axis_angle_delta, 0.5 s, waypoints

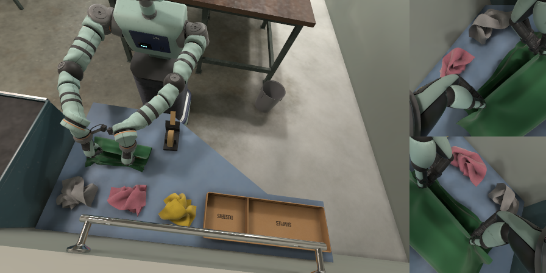R 702 -122 38, -34 5 -94, 94 0 -34, 0, tips 12 35 105, 17 41 105, 3 40 106. L 711 25 40, -34 -1 -94, -94 0 34, 0, tips 12 -35 106, 14 -43 105, 4 -39 106. Base. Camera 961 297 875, -44 5 -90, -12 99 11

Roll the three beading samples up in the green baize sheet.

right position: 0.5 0.0 -0.7; rotation: -0.04 1.00 0.00 2.9; thumb: 0.2 1.7 -0.6; index: -0.1 -0.9 -0.4; middle: 0.1 -0.6 -0.3
left position: 0.3 -0.1 -0.2; rotation: 0.29 0.96 -0.03 0.7; thumb: 0.2 -1.8 -0.7; index: 0.2 1.2 -0.5; middle: 0.0 0.5 -0.3
